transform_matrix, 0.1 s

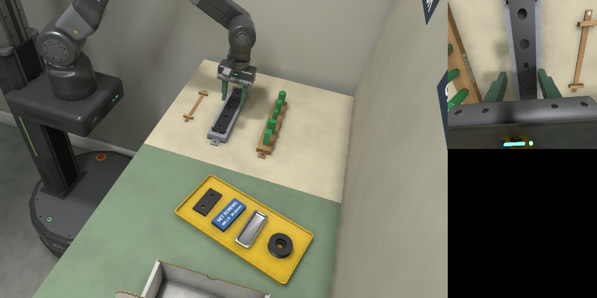R 596 98 72, 0 -3 -100, -100 -1 0, 52. Base. Camera 810 -792 773, -17 68 -72, 94 32 8
matrix: 0.008 -1.000 0.002 0.596 -1.000 -0.008 -0.029 0.098 0.029 -0.002 -1.000 0.072; gripper: 0.052
base: 0.000 0.000 0.000

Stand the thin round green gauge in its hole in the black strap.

matrix: 0.104 -0.995 0.004 0.612 -0.994 -0.104 -0.029 0.099 0.029 -0.001 -1.000 0.098
